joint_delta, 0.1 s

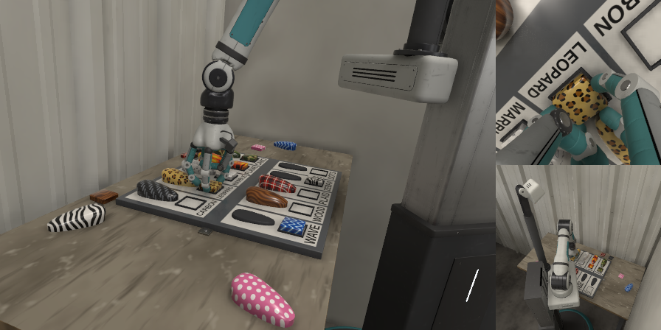R joints -78 56 99 1 25 30, 164 518 36, 0 1 -100, 67 74 0, 46, tips 0 28 101, 32 -9 150, 19 26 146, -18 26 146, -25 -8 147. Torso joints 866. Base. Camera -587 659 330, 91 -28 -31, -26 -96 9

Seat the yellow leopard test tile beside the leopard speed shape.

R500500500500500500498t500500500i493501498m500500500r502497499l506502498 B500500500
